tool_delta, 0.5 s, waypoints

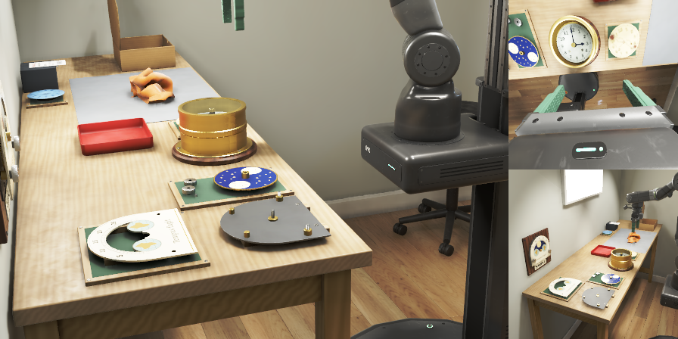R -59 273 1734, 0 100 0, -26 0 97, 110. Base. Camera 564, -1 35 94, 100 4 0

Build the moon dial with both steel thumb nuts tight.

R498501499 B522506500
